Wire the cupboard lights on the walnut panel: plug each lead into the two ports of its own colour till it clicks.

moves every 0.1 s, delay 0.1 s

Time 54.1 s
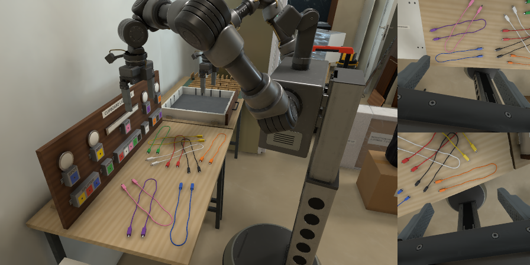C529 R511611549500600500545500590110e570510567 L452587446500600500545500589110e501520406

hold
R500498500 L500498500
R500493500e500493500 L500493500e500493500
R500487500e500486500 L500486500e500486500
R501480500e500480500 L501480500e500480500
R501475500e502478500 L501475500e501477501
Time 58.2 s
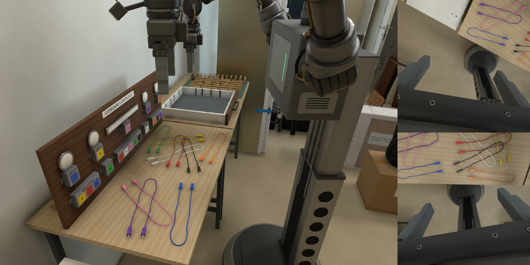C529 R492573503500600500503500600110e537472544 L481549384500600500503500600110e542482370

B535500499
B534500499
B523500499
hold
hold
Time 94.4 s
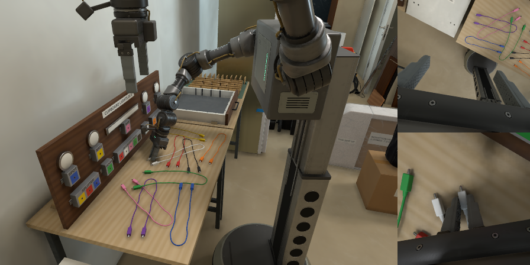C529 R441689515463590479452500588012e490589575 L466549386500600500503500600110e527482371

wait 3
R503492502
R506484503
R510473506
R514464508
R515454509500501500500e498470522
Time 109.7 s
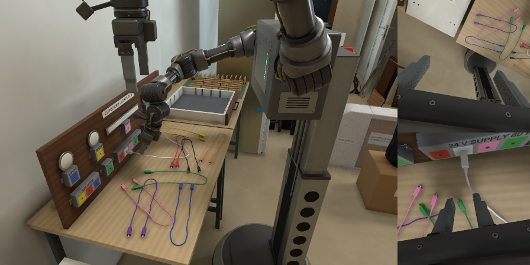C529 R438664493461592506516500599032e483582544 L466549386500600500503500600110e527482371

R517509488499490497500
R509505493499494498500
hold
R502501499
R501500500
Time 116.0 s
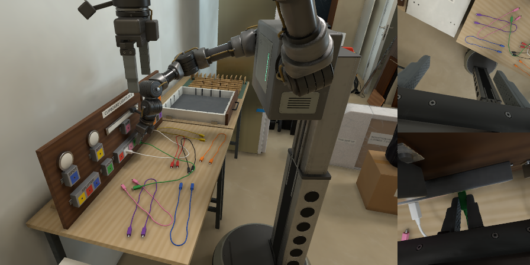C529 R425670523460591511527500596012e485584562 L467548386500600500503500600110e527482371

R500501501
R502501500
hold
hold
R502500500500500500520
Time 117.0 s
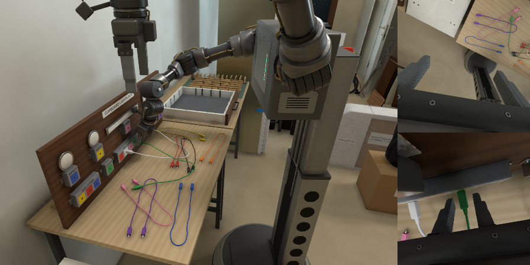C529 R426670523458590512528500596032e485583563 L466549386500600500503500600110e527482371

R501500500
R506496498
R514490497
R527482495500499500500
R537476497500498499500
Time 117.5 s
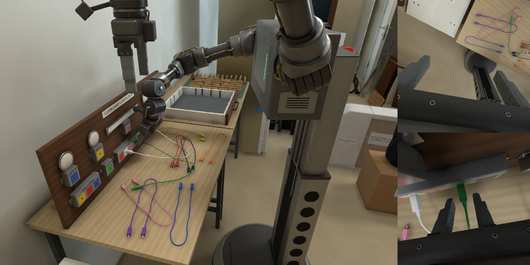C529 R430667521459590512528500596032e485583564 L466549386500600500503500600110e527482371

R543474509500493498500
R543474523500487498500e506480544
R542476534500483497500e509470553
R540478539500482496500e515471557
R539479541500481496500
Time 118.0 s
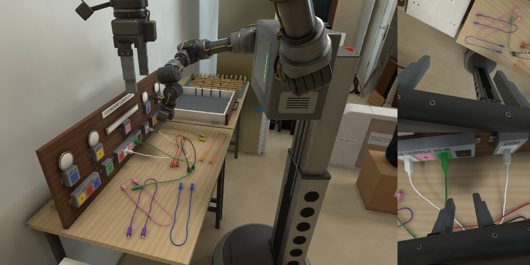C529 R451654530459591503509500600032e488575582 L466549386500600500503500600110e527482371

R537478541500481496533
R535477541501480496500
R534477543501480496540
R532477544501480496539
R530477544501480496533
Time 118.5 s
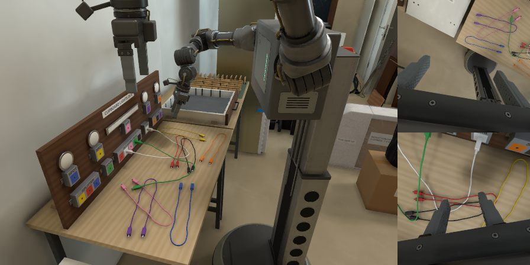C529 R469643550466594491475500597056e504565611 L466549386500600500503500600110e527482371

R530477544501480496500
R529476545501480496513
R527476545502480497500
R524477544502480497507
R521479541502481497500
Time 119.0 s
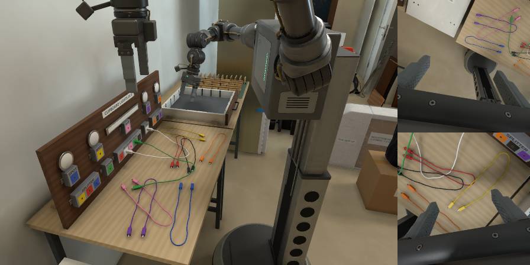C529 R484631573476596483442500582096e531557633 L466549386500600500503500600110e527482371

R517482537502484498500
R512487527502488498500
R507491518501492499500
R503496509
R501498503501499500503
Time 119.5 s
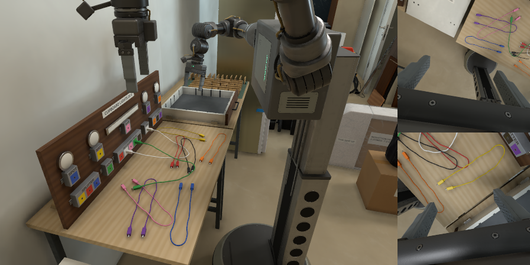C529 R491624587483597481426500567097e549553639 L466549386500600500503500600110e527482371

hold
hold
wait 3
L500500499
L500501495500500501500
L501503487500499502500
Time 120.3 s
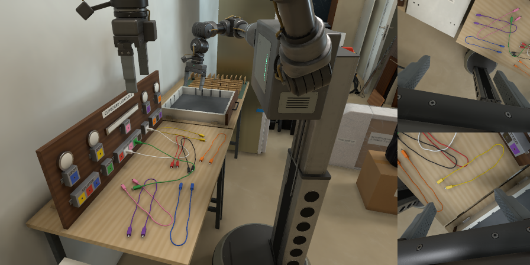C529 R492623588483597481425499567100e549553639 L466549386500600500503500600110e527482371

L502506478501499503500
L503509469501498505500e517507479
L504514462501498506500e523509474
L505519457502498508500e526514469
L506525454503498509500e529520463
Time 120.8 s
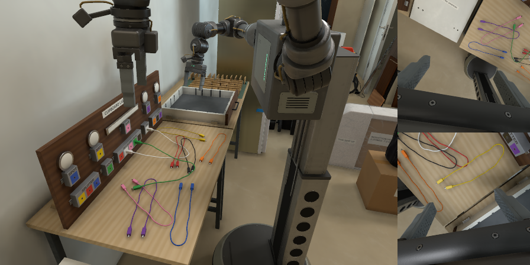C529 R491623588483597481425500567100e549553639 L466553374493600501500499600110e533485362

L508532453504497509500e532527460
L509540456504497510500e533534459
L508548461505498511500e534542459
L506554470507498512500e533548461
L504561481508498512500e531555463
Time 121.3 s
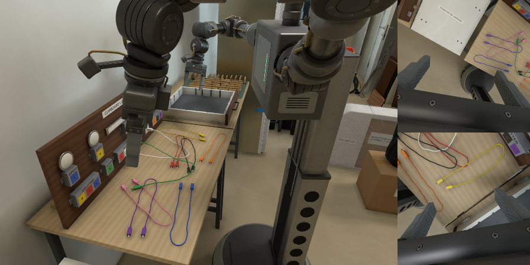C529 R492623587483597481425499567100e549553639 L469570351477597508497491600110e548500341

L501565494508498513500e527561467
L496568506508498514500e521568472
L491566514506499514500e516571478
L487562516502499513500e508568485
L484554517497499512500e502561491
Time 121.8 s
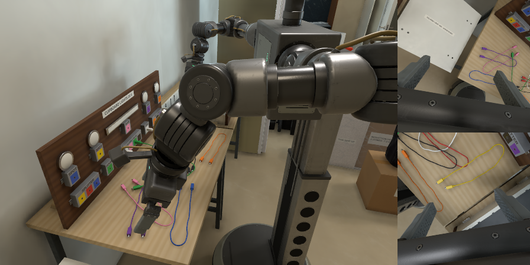C529 R492623587483597481425499567100e549553639 L469604349455587521498476597110e560532325

L482548520494499511500
L480541526493500510500e487550500
L480534530493501508500e483544503
L479526534492502508500e478538506
L481522536492503507500e476534508
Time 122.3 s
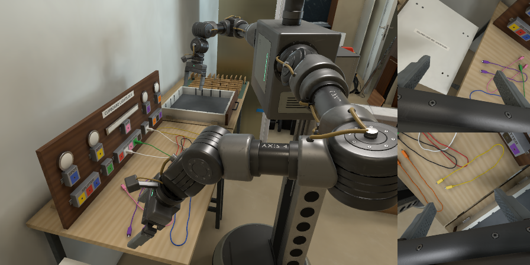C529 R492623587483597481425499567100e549553639 L460627361440578515502483599110e556561324

R500500500 L483515535493503506500e475525509
L485511532494503505500e477522509
L487506529494503505500e479516508
L491504524495503504500e483512507
L493502517496502503500e487507505
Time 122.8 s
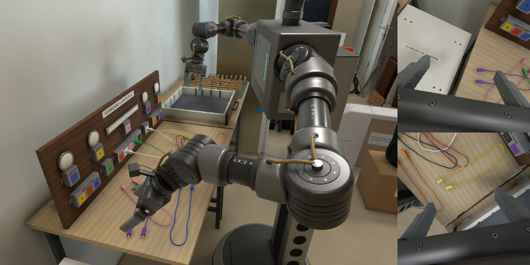C529 R492623587483597481425499567100e549553639 L451635378432573509509496600110e544574329

L496501511498501502500
L498500505499501501500
hold
hold
L501500501
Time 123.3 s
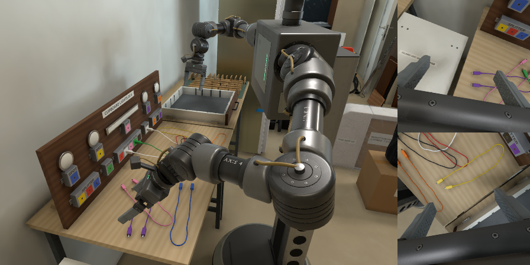C529 R492623587483597481425499567100e549553639 L449636384430571508511500599110e540576330

L505500504500503501500
L511500508501508501500
L520500514501514503500
L529500520501520504500
L536500526502524505500
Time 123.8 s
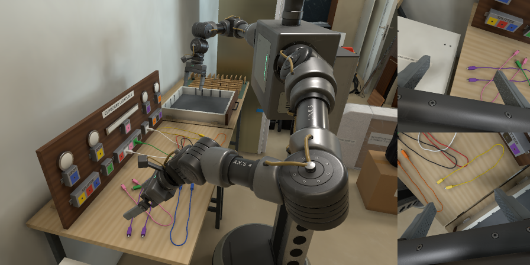C529 R491624587483597481425499567100e549553639 L455636388430569518525500597110e545575329

L538499528502527505500
L540500530503528505500
L539500530503528505500
L539500529504528504500
L539500529504528504500
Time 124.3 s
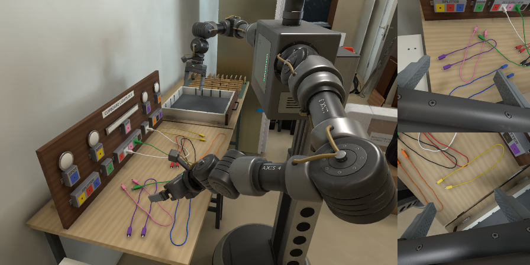C529 R492623587483597481425499567100e549553639 L475636402441562553567500574110e555567325

L537500527505526503500
L533500524504523502500
L524500517503517501500
L516500512502512501500
L508500506
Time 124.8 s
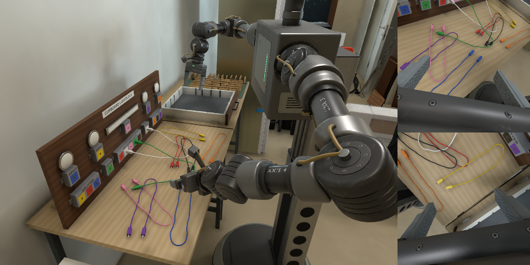C529 R492623587483597481425499567100e549553639 L492636413464555575590500543110e557565324

L503500502501502500500
hold
hold
hold
B500500497
B500500489
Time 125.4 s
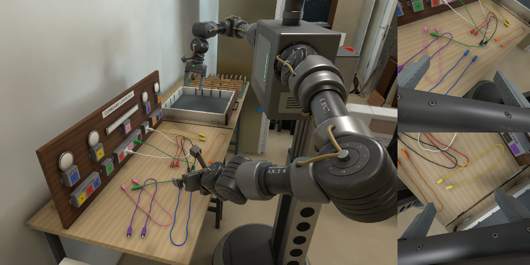C529 R492623587483597481425499567100e549553639 L493636414467554577592499540110e557565324

B500500477
R501500501 L500500501 B500500464
R501500502 L500500502 B500500453
B500500444
R501500501 B500500436
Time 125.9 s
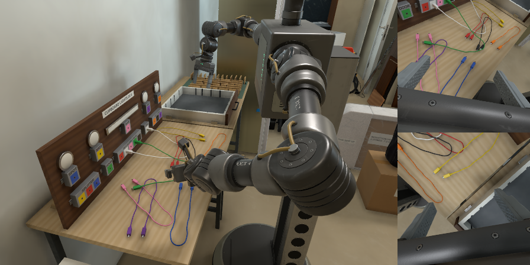C529 R505623599481597484434499575100e565553643 L485636427476554581596499529110e541566328

L500500501 B500500429
R501500500 B500500424
B500500422
B500500422
B500500424
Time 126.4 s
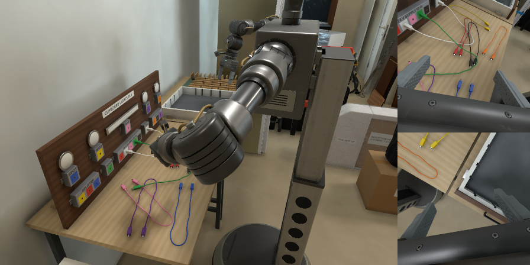C529 R540623617477597490457499590100e609553643 L474636457499554584600499502110e502566346

B500500428
B500500433
B500500440
B500500450
B500500460
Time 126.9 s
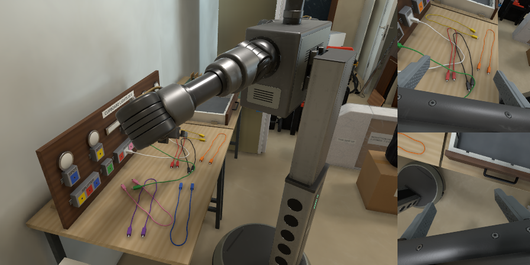C529 R576623625475597496481499598100e650553632 L472636487520554582597499477110e470566374

L499500499 B500500471
R499499500 B500500483
R498499500 L499500498
hold
R499500499
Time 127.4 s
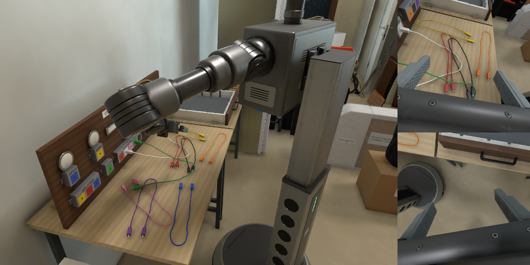C529 R586623626475597498488499599100e664553626 L472636495526554580595499469110e460566385

hold
hold
hold
L498502498499496501497
L496504496498491501490
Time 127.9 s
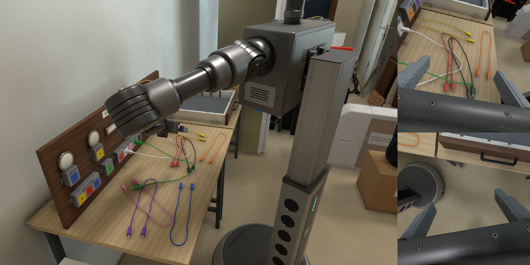C529 R586623625475597498488499599100e663553626 L472636495526554580595500470110e461566385

L493507492496484501500
L490509489495478501490
L487511487494472500500
L486514486493468499491
L485515485492467499500
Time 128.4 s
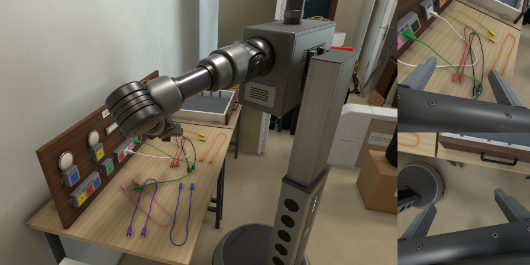C529 R586623625475597498488499599100e663553626 L467640490496561579600500506083e462563383

L484515484492466498490
L484515484492466497500
L484515485492466496491
L484514485493467495500
L485513486495469495500
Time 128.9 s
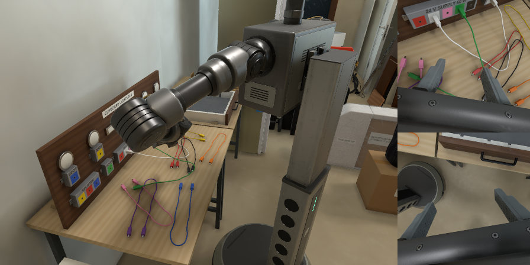C529 R586623625475597498488499599100e663553626 L459648482458573555579500561062e463574384

L490508492497480497500e494515513
L496503497498491499500e492504511
Le491497509
Le492495507
L500500500e493495506
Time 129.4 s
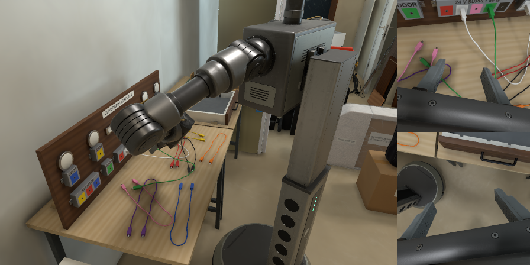C529 R586623625475597498488499599100e663553626 L456651479449576540562500578062e461580390

Le493496507
Le493497508
Le493497508
Le493497508
Le492497509
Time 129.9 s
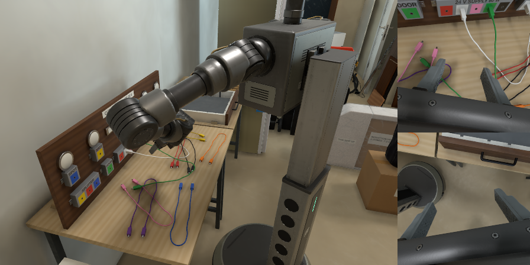C529 R586623625475597498488499599100e663553626 L456651479449576540562500578062e457577393

Le492497510
Le492497510
Le492497511
L500500500500500500490e491498513
L498501499500497500500e492501513
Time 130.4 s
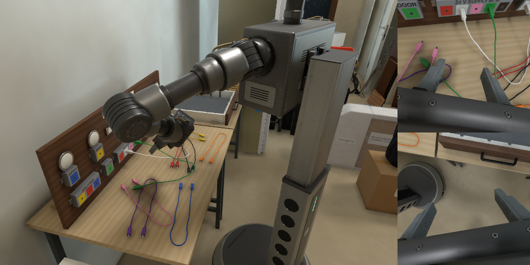C529 R586623625475597498488499599100e663553626 L456651479449576540562500578062e453576398

L495503496499492499500e494505513
L495505495498488498500e492505515
L494506494498487497500e487497520
L495507495499487497500e481497536
L492506494498485497490e481506549
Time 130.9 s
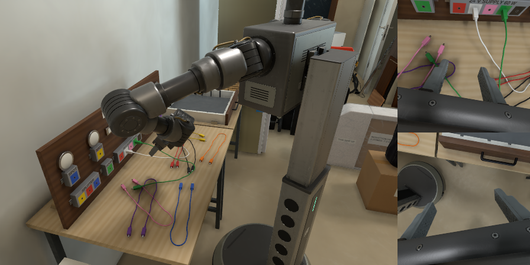C529 R586623625475597498488499599100e663553626 L453653477446578531549500587052e449576406

L491507493498484497500e490521540
L492508492498483496500e505529512
L492509491498483496491e513529493
L490509489499480496500e516527486
L488510488499476495500e518528485
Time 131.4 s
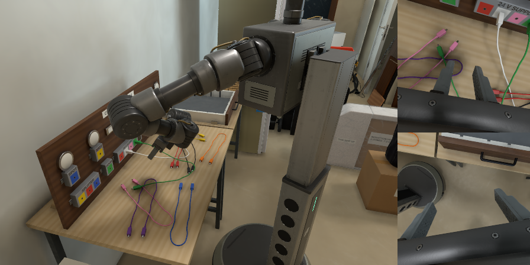C529 R586623626475597498488499599100e663553626 L450657474445583512522500598033e447585418

L487511487500474494490e519529488
L485513486501471493500e521531490
L485515487501469493495e523533494
L485521488501473494500e528538495
L486526490502480496500e531539498
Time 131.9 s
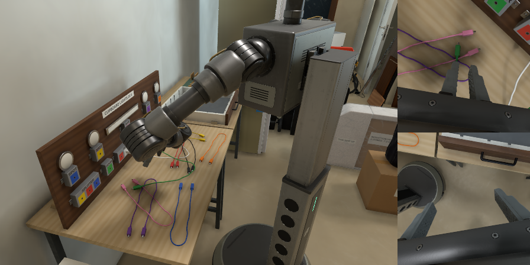C529 R586623626475597497488499599100e663553626 L443664467456589487473501596018e457601412

L490525492502489498500e529534499
L493519496e524526500
L496510499e514514500
Le504504500
hold
